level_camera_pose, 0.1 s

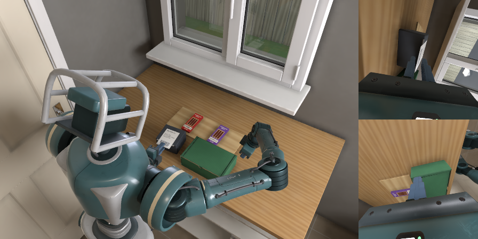R 238 1093 807, -21 96 16, -57 1 -82, 0. L -141 1162 923, 44 25 86, 13 -97 21, 17. Base. Camera 2021, -3 72 69, 100 5 0
R559773452479596516443501418000 L465791481544525586513403521017 B500500500

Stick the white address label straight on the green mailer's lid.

L465791481544525586513403521000
